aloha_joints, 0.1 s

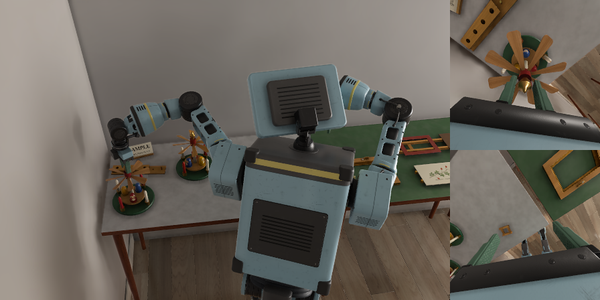R joints 137 12 -94 91 -67 91 -102, 449 0 316, 0 0 -100, 0 -100 0, 110. L joints 130 39 87 93 78 82 12, 103 737 202, 0 1 -100, -59 -81 -1, 34. Torso joints 440. Base. Camera -1053 -118 1462, 72 25 -65, 31 -95 -3
[2.262, 0.682, 1.513, 1.615, 1.354, 1.424, 0.218, 0.31, 2.384, 0.216, -1.639, 1.587, -1.166, 1.588, -1.781, 1.00, 0.440, 0.000, 0.000, 0.000]

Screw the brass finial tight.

[2.262, 0.682, 1.513, 1.615, 1.354, 1.424, 0.214, 0.18, 2.384, 0.216, -1.639, 1.587, -1.166, 1.588, -1.781, 1.00, 0.440, 0.000, 0.000, 0.000]
